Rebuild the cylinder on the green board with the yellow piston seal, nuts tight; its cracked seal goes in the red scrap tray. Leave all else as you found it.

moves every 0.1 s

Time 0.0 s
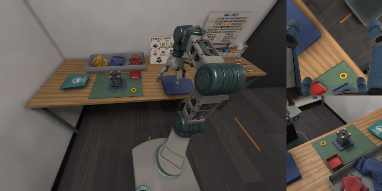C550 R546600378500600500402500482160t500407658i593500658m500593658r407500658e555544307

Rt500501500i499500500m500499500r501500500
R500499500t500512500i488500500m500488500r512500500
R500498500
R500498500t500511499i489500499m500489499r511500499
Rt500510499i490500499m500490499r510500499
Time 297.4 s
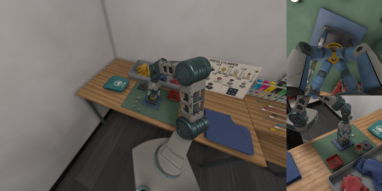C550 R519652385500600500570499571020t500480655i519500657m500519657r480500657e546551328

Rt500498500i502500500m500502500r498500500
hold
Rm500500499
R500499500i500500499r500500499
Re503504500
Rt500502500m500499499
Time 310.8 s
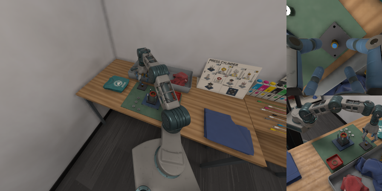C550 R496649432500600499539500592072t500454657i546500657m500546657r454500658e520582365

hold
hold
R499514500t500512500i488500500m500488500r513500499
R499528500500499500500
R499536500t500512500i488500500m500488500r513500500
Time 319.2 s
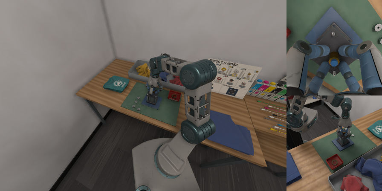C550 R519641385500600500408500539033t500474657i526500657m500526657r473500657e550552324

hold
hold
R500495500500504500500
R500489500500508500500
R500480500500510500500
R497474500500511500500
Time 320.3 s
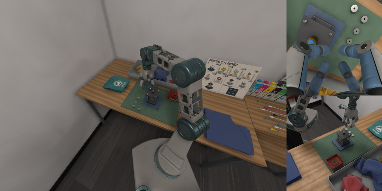C550 R505628389500600500422500562033t500474657i526500657m500526658r474500658e540554330

R460535510500510500500
R474544506501510500500
R485548504501510500500
R491542502501510501500
R494531502501509501500
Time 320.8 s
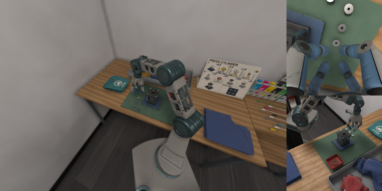C550 R488650393501600500436501577033t500474657i526500657m500526658r474500658e529561338

R497516501500506501500
R499506500
hold
hold
hold
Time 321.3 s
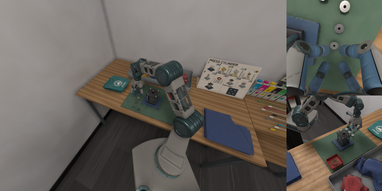C550 R487655393500600500441500580033t500474657i526500657m500526658r474500658e528563340

R500512500
R500526500
R499532500e496513506
R500531500e496515507
R501523500501500500500
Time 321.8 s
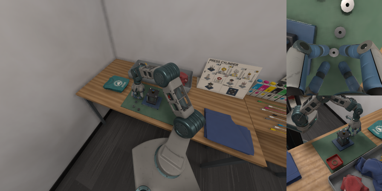C550 R487667393500600499441500580033t500474657i526500657m500526658r474500658e526568343

R500515500
R500509500
R500507500
R500504500
hold
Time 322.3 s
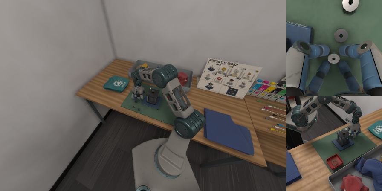C550 R487672393500600500440500580033t500474657i526500657m500526658r474500658e525570344

hold
hold
Rt500504501i496500501m500495500r505500500
hold
Rt500504500i496500500m500495500r506500500
Rt500506500i494500500m500495500r506500500
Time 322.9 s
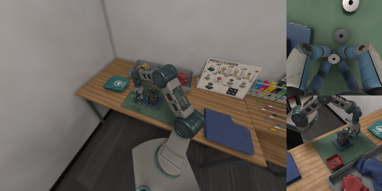C550 R487672393500600500440500580026t500477658i523500658m500522658r477500658e525570344

Rt500506500i494500500m500495500r506500500
Rt500505500i495500500m500495500r506500500
Rt500503498i496500498m500496498r505500498
Rt500507496i489500494m500489494r511500494
Rt500511493i483500490m500482490r518500489
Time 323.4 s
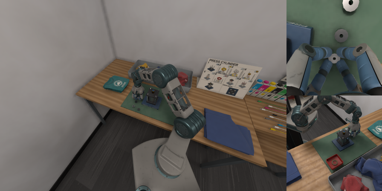C550 R487672393500600500440500580019t500481658i519500658m500519658r481500658e525570344

Rt500512494i482500490m500481490r519500489
R500497500
R500492500
R500483500
R500474500
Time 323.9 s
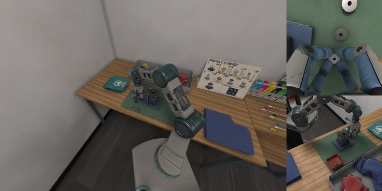C550 R487670393500600500440500580017t500482657i518500657m500518657r482500657e526568343

R501466500500497500500
R502463499500491500500
R503463498500480499500
R504465497499465499500
R505467496499455499500
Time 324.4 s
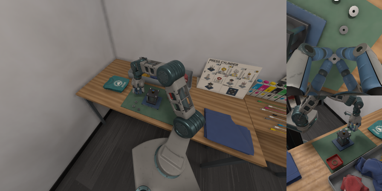C550 R488650392500600500419500559017t500482657i518500657m500518657r482500657e530561338

R506468496500452500500
R507468496500452500500e510494491
R508469495500451499500
R512473493500451499500
R518480488500452500500
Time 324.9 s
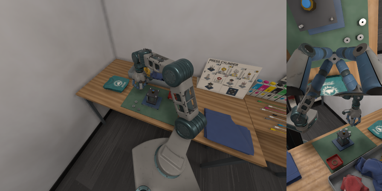C550 R493633390500600501403500474017t500482657i518500657m500518657r482500657e535556332

R524488485499452500500
R528495483499452499500
R526499484500451499500
R523500486500451500500
R516500490500462500500
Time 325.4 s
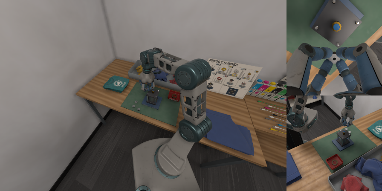C550 R506630382500600500460500408017t500482657i518500657m500518657r482500657e546551323

R507501495500482500500
hold
R500500500
hold
R500501500
R500510500
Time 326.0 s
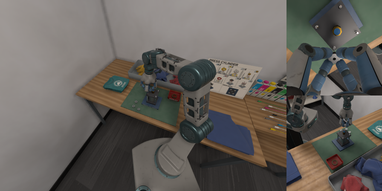C550 R508630380500600500475500403017t500482657i518500657m500518657r482500657e547551321

R500518500
R500518500
R500512500500500500500e499505503
R500508500e499505503
R501506500500500500500e500503501
